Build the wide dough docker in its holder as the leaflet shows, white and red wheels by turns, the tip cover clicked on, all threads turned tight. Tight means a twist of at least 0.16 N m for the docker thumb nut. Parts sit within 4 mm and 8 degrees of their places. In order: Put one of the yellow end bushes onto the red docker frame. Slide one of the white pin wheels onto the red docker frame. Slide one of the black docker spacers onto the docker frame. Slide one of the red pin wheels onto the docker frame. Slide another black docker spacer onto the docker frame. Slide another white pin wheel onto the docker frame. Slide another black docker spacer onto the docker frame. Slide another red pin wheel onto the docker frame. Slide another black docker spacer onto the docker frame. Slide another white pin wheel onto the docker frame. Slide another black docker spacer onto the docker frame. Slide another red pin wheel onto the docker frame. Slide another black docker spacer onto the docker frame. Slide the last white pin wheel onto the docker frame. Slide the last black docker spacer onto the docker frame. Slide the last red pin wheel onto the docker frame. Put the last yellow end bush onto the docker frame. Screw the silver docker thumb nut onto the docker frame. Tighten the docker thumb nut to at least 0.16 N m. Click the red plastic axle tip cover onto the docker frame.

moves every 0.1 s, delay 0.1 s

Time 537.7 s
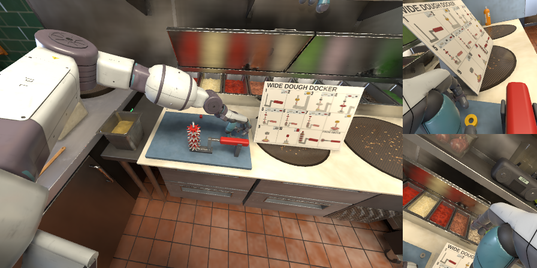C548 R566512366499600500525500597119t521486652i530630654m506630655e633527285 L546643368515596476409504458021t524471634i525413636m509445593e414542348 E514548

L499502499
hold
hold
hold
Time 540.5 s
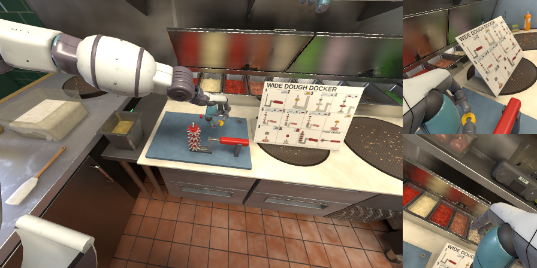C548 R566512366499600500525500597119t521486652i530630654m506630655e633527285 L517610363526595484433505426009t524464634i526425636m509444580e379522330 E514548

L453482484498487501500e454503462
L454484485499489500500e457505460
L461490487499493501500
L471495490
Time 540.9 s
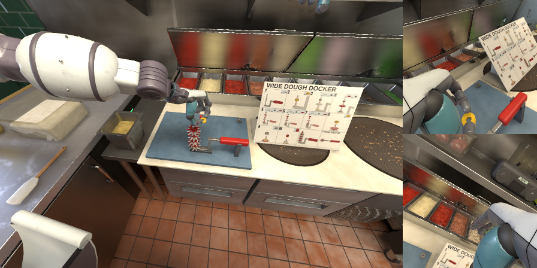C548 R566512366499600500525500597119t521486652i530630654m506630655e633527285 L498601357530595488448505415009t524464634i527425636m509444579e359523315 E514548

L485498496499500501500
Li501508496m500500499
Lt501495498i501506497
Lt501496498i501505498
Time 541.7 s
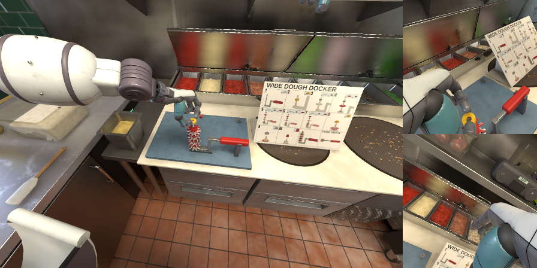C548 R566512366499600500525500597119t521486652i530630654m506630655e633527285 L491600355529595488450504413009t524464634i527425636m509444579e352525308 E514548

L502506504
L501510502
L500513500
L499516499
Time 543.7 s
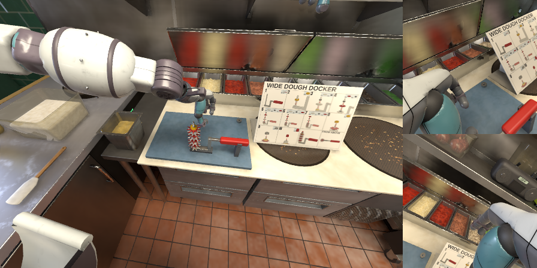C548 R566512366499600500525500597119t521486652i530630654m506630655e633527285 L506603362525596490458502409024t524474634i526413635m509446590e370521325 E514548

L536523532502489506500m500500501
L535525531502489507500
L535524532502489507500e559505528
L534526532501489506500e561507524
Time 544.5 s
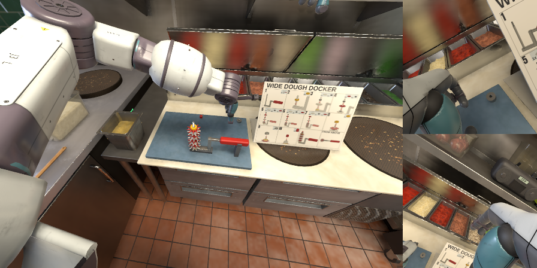C548 R566512366499600500525500597119t521486652i530630654m506630655e633527285 L537626390507600498488498401024t524473633i525411635m509446593e421526348 E514548

L531533529502491505500e557523508
L530533527502493504500e551525504
L522530522501496503500e539524502
L514524515e524518500
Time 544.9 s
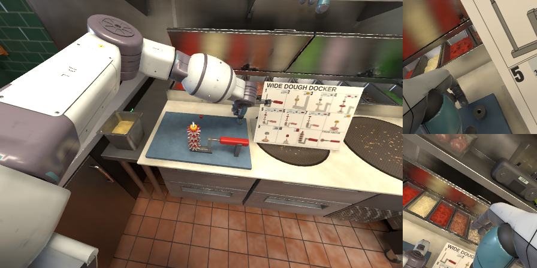C548 R566512366499600500525500597119t521486652i530630654m506630655e633527285 L550639402500600499500499400024t524473633i525411635m509446593e444535352 E514548

L506514508
hold
hold
hold
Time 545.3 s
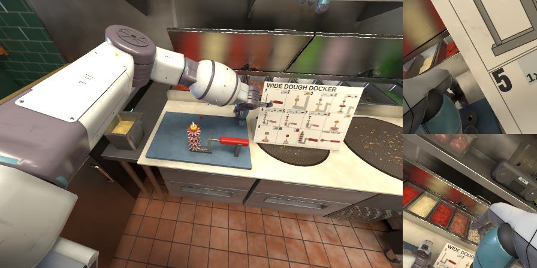C548 R566512366499600500525500597119t521486652i530630654m506630655e633527285 L553644405500600500500500400024t524473633i525411635m509446593e452540352 E514548

hold
hold
L500501501
L500501501
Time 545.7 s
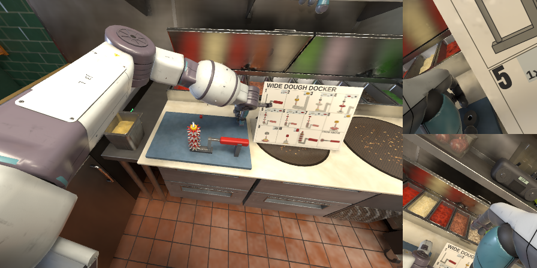C548 R566512366499600500525500597119t521486652i530630654m506630655e633527285 L553644405500600500500500400024t524473633i525411635m509446593e451540352 E514548

hold
hold
hold
L500507502t500497500i500503500
L501514504t500495500i500505500
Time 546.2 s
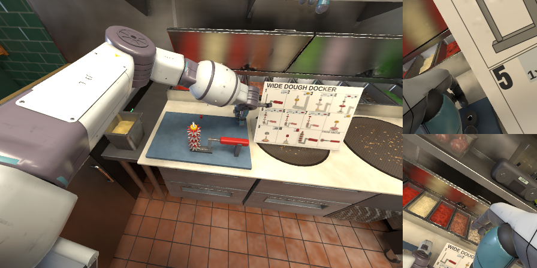C548 R566512366499600500525500597119t521486652i530630654m506630655e633527285 L553644405500600500500500400024t524473633i525411635m509446593e451540352 E514548

L501512502
Li501505500
Lt500503500i500504501
L500502499500500500500
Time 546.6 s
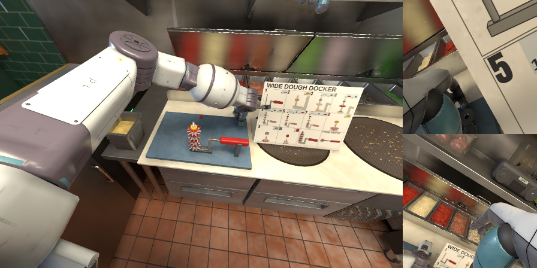C548 R566512366499600500525500597119t521486652i530630654m506630655e633527285 L553647406500600500500500400017t524468633i526417635m509446593e452543352 E514548

Li501504500
Li501504500
Li501504500
Li500504501
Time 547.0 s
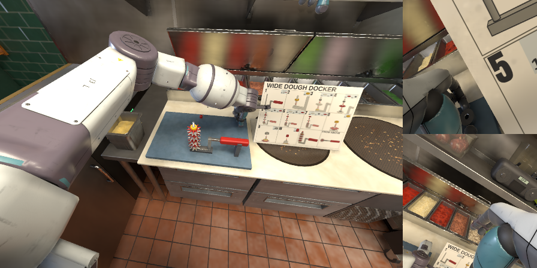C548 R566512366499600500525500597119t521486652i530630654m506630655e633527285 L553647406500600500500500400018t524472633i526420635m509446593e452543352 E514548

Li500504501
L500500498i500504501
L496491494500499500500i501505500
L490479490500498500500t500498500i500501499e488482500
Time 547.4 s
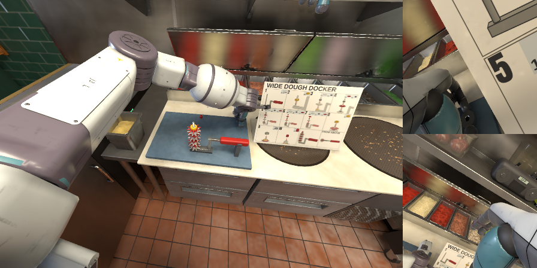C548 R566512366499600500525500597119t521486652i530630654m506630655e633527285 L553647406500600500501500400017t524472633i526424636m509446593e452543352 E514548

L482466484500495500500t500494499i500503498m500500497e481473500
L475462477500491501500t500489497i501507496m500501496e477471499
L471465472499487501500t501489497i502509496m500500496e477474498
L470465473499485501500t500500501i500499502m500500503e479475497
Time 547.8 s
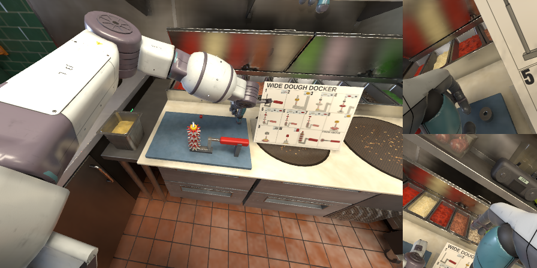C548 R566512366499600500525500597119t521486652i530630654m506630655e633527285 L545633398501600501510501401005t524464631i528430632m509446589e444533351 E514548

L469467473499483501500t499501503i499499504e480477496
L468470471498482501500t499499502i499501503e481479495
L467470470498483501500t500496501i500504501e481481495
L467469470499483502500t500494500i500504500e481480494
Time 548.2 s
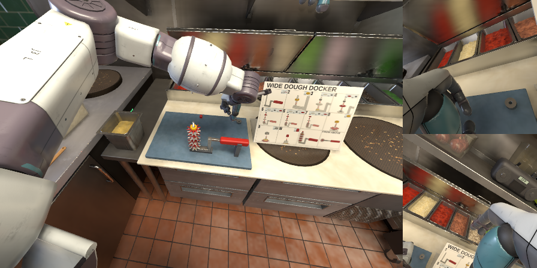C548 R566512366499600500525500597119t521486652i530630654m506630655e633527285 L533621388501600501532501405004t524462633i527431635m509446593e434524350 E514548

L466471470499483502500t500494500i500503500e482483494
L467468472499482502500t500494500e482481493
L465474470498482502500t500495500e481484493
L464478469498483502500t500495500e479487493
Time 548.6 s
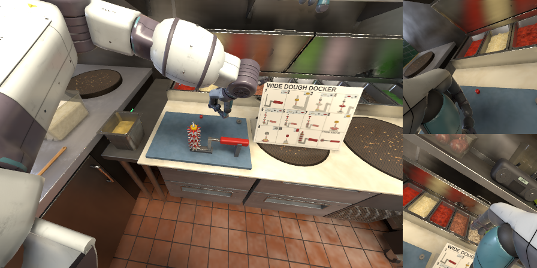C548 R566512366499600500525500597119t521486652i530630654m506630655e633527285 L517607374501600501557501418000t524454633i528435636m509446593e425516347 E514548

L462482468498483501500t500495500e477490492
L460487467499483501500t500499499i500502499e477492492
L460491466499486502500t500499498m500500497e479478488
L460496467498489502500t501498498m500501496e479479487
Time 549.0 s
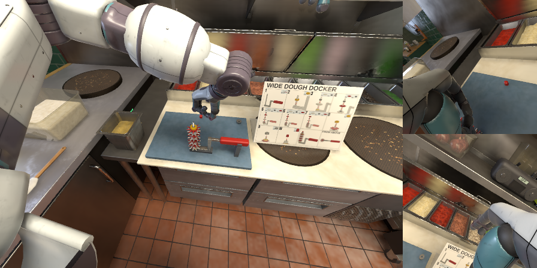C548 R566512366499600500525500597119t521486652i530630654m506630655e633527285 L503600362502600502573500432000t524451634i528434636m509446593e414511344 E514548

L467498473499493502500m500501496
L475504479498496501500m500500496
L487502490t500498499
Lm500499498
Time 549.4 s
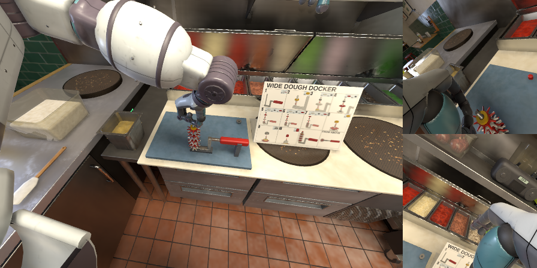C548 R566512366499600500525500597119t521486652i530630654m506630655e633527285 L488600350501600501580500441000t524452633i528435636m509446587e405507340 E514548

hold
L501500500500500501500
L502500501
L510503509500501500500t500504501i499496500m500500501
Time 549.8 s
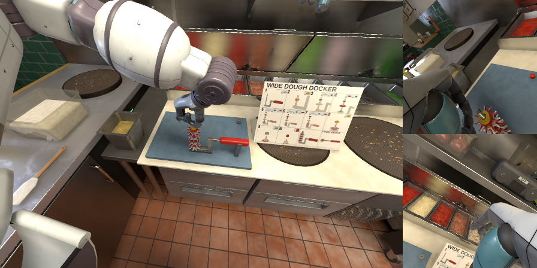C548 R566512366499600500525500597119t521486652i530630654m506630655e633527285 L488600350500600500580500441000t524452633i528435636m509445586e404507339 E514548

L520506519500503500500t500512501i498484500m500501504
L531513527500508500500t500517501i498483499m499500507e527504510
L537518532500512500500t500515500i498482500e530506511
L539521533500516500500t500510500e528511511
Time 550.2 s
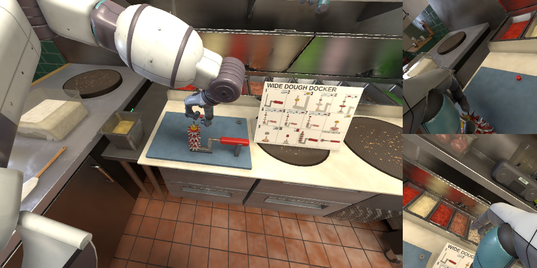C548 R566512366499600500525500597119t521486652i530630654m506630655e633527285 L498604359500600500576500434013t524466634i526419635m508446591e412508342 E514548

L538522532500518499500e524512509
L536521531501519499500t500502500e522510507
L536521531502519498500e521512507
L536524530501520498500e520515507
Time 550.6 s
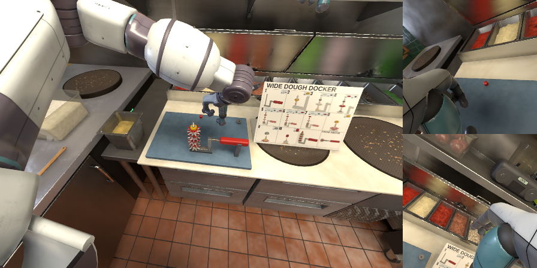C548 R566512366499600500525500597119t521486652i530630654m506630655e633527285 L514613372499600499556500417024t524472634i525411635m508445593e424512346 E514548

L537524530501520499500e520516507
L538524530501519499500e521516506
L538527527501519498500e521519506
L538526527501519498500e520519505
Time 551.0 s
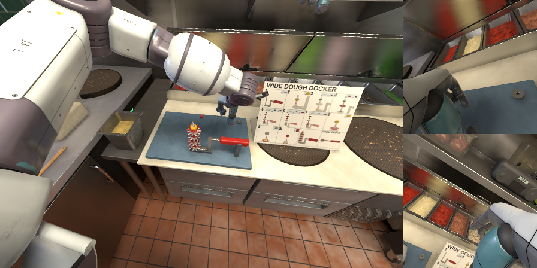C548 R566512366499600500525500597119t521486652i530630654m506630655e633527285 L530623384498600499531499405024t524472634i525411635m508445593e434519349 E514548

L537526526501519498500e521520504
L537530526501517498500e523524504
L536530526502514498500e525525503
L530529521501509498500e524524502
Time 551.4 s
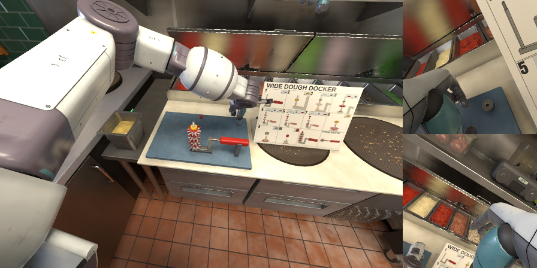C548 R566512366499600500525500597119t521486652i530630654m506630655e633527285 L546635396499600499506499400024t524472634i525411635m508445593e444527351 E514548

L523522516501505498500
L512512509
hold
hold
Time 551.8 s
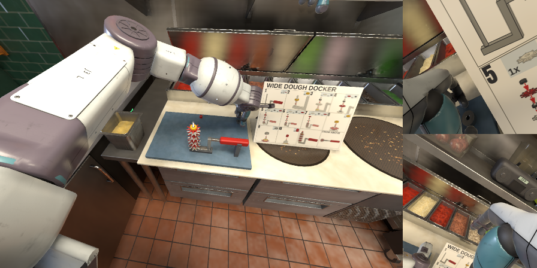C548 R566512366499600500525500597119t521486652i530630654m506630655e633527285 L554643401499600499499499400024t524472634i525411635m508445593e453535351 E514548

hold
hold
hold
L500501501
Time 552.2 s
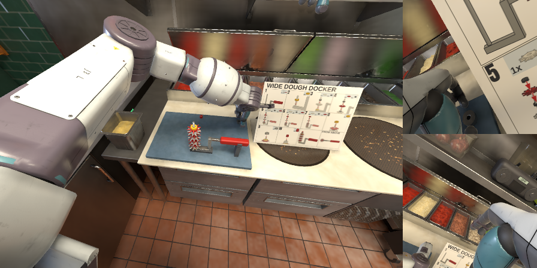C548 R566512366499600500525500597119t521486652i530630654m506630655e633527285 L554642401500600500499500400024t524472634i525411635m508445593e453536351 E514548

L499502502
L498504504
L497504504
L498504504
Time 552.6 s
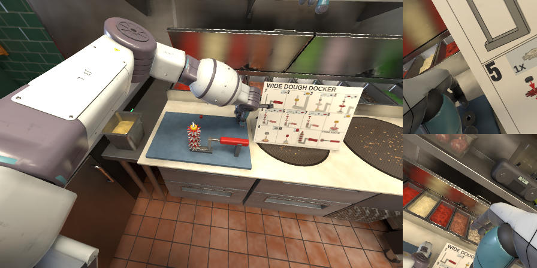C548 R566512366499600500525500597119t521486652i530630654m506630655e633527285 L553644403500600500499500400024t524472634i525411635m508445593e452536352 E514548

L498504504
L499504503
L499505501
L500505500
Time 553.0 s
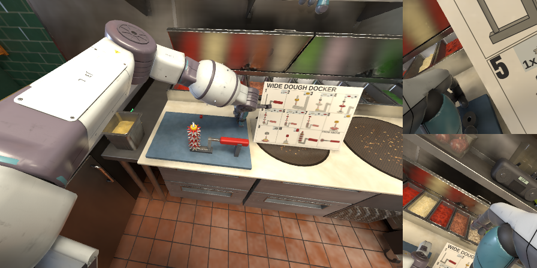C548 R566512366499600500525500597119t521486652i530630654m506630655e633527285 L553645404500600500499500400024t524472634i525411635m508445593e452538351 E514548

L500506500
L500506500
L500506500
L500500500
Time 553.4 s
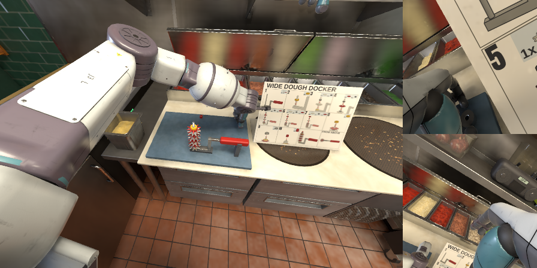C548 R566512366499600500525500597119t521486652i530630654m506630655e633527285 L553647404500600500499500400024t524472634i525412635m508445593e452539352 E514548

hold
hold
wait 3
L501499499t500498500i500501500
Lt500495500i500505500
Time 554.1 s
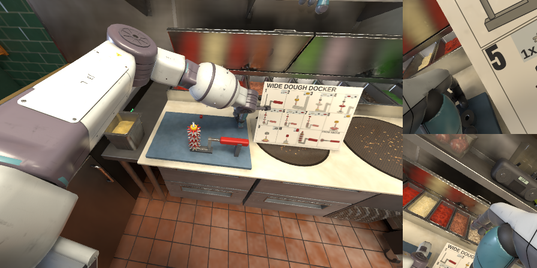C548 R566512366499600500525500597119t521486652i530630654m506630655e633527285 L553647404500600500499500400024t524472634i525412635m508445593e452539352 E514548

L501500499
Li501505500
Lt500498500i501505500
L500500500i501505500
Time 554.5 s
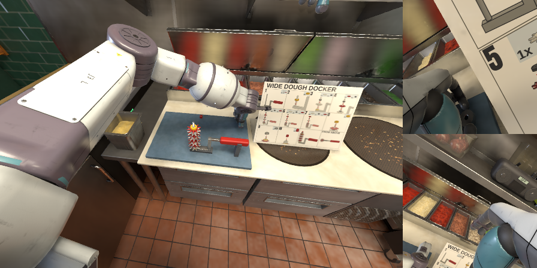C548 R566512366499600500525500597119t521486652i530630654m506630655e633527285 L553647404500600500499500400017t524468634i525416635m508445593e452539352 E514548

Lt500503499i500505500
Lt500500499i500501499
Lt501495498i501504498m500500497
Lt501490497i501507496m501501496
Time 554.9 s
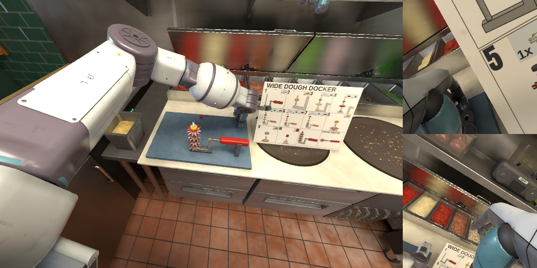C548 R566512366499600500525500597119t521486652i530630654m506630655e633527285 L553647404500600500499500400015t524469633i526421635m508445593e452539352 E514548

Lt501490497i501508496m501500496
L499498499t501490497i502510496m500500496
L494487495500499501500m500500496
L488474489500498501500m500500496
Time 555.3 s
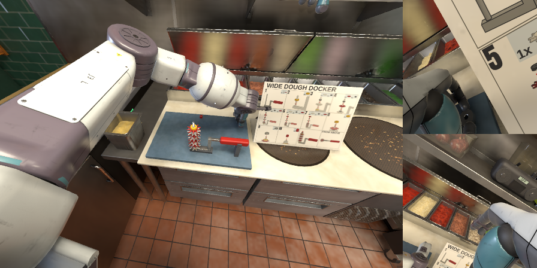C548 R566512366499600500525500597119t521486652i530630654m506630655e633527285 L553647403500600500499500400012t525465633i526421635m509446588e452539352 E514548

L480463481500493500500m500500496e479472499
L472460475500488500500e476468497
L467460471500485501500m500500496e476470496
L466463470499482501500e478473495
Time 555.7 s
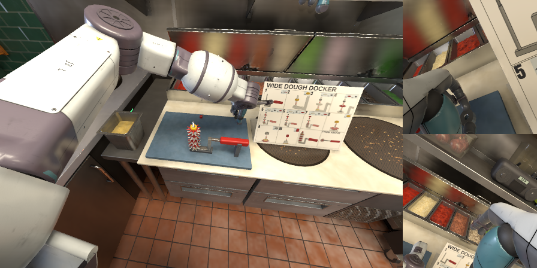C548 R566512366499600500525500597119t521486652i530630654m506630655e633527285 L545634396500600501509501400011t525465633i527421635m509446583e444529351 E514548

L465467469499481501500e480477495
L465467469499480501500m500499498e480476494
L465466468498480502500
L465466468498480502500
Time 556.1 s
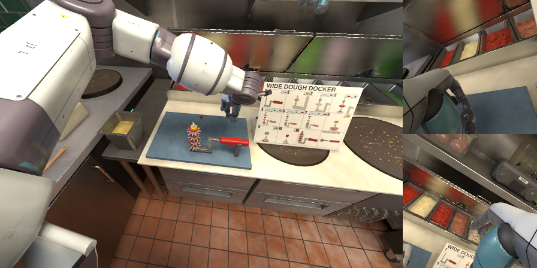C548 R566513366499600500525500597119t521486652i530630654m506630655e633527285 L530619384501600502536501407011t525465633i527421635m509445580e434519349 E514548

L464468468499481502500e480481493
L462471468499481502500e479482492
L459477467498480502500e476487492
L456482466498481502500e473489491
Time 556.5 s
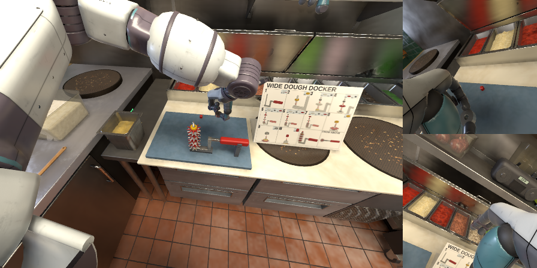C548 R566512366499600500525500597119t521486652i530630654m506630655e633527285 L515605370501600501560501420012t525465633i527421635m509445579e424511346 E514548

L454489465499483502500e470493491
L455493467499486501500e469497490
L462497472499491501500e472497490
L471501479
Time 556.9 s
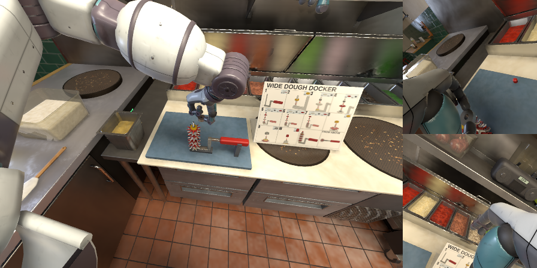C548 R566512366499600500525500597119t521486652i530630654m506630655e633527285 L496599356501600501578500437012t525465633i527421635m509445579e410508342 E514548

L484502488498498502500
hold
L500501500
L501500501500500500500
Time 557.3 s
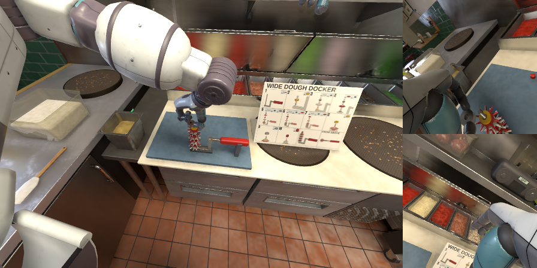C548 R566513366499600500525500597119t521486652i530630654m506630655e633527285 L488600350500600500580500440012t525465633i527421635m509445579e405508340 E514548

L500500500500500500500
hold
hold
L499500499
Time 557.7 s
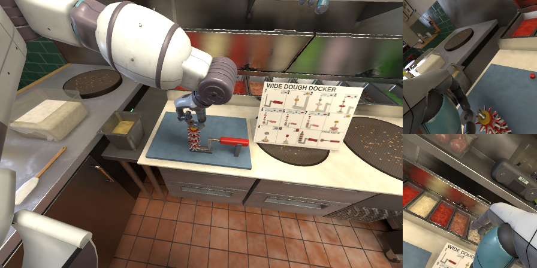C548 R566512366499600500525500597119t521486652i530630654m506630655e633527285 L488600350500600500580500441012t525465633i527421635m509445579e405508340 E514548

hold
hold
hold
hold
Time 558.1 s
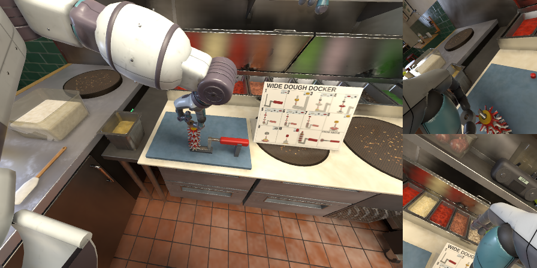C548 R566512366499600500525500597119t521486652i530630654m506630655e633527285 L488600350500600500580500441012t525465633i527421635m509445579e404508340 E514548

hold
L501500502
L503500505
L503500506
L503500505
L503500505
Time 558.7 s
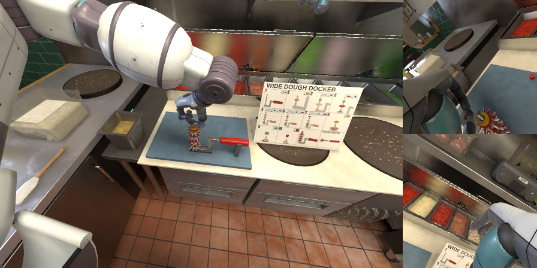C548 R566512366499600500525500597119t521486652i530630654m506630655e633527285 L489600352499600500580500440012t525465633i527421635m509445579e405508340 E514548

L503500505
L503500505
L503501505
L503501505
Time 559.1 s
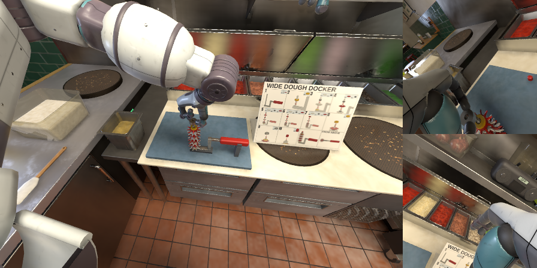C548 R566512366499600500525500597119t521486652i530630654m506630655e633527285 L490600354499600500580500441012t525465633i527421635m509445579e406509341 E514548

L501501504
L499502502
L497504501
L498505500
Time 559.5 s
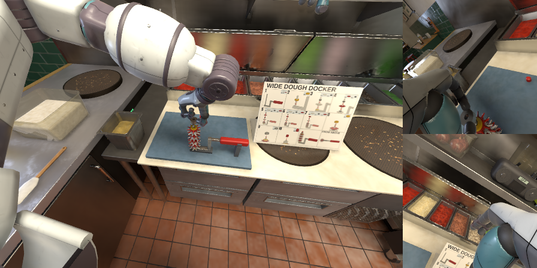C548 R566512366499600500525500597119t521486652i530630654m506630655e633527285 L490601355499600500580500441012t525465633i527421635m509445579e406509341 E514548

L499505500
L500505500
L500505500
L500505500
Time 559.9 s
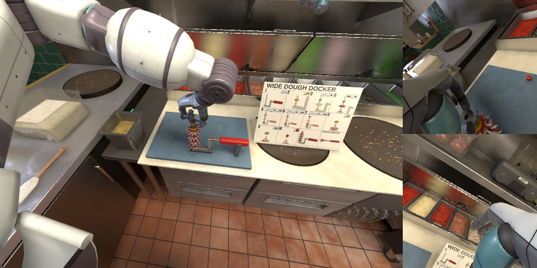C548 R566512366499600500525500597119t521486652i530630654m506630655e633527285 L490603356499600500580500440012t525465633i527421635m509445579e406510341 E514548

L500504500
L500504500
L500505500
L500505500
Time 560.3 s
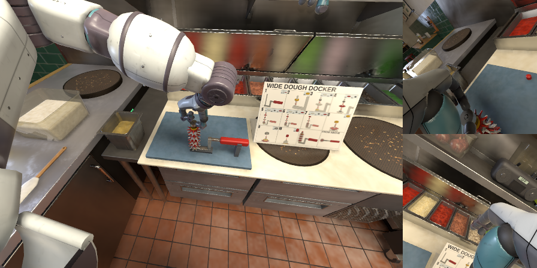C548 R566512366499600500525500597119t521486652i530630654m506630655e633527285 L490605356499600500580500440012t525465633i527421635m509445579e407512342 E514548

L500505500e502500501
L500500500
hold
hold
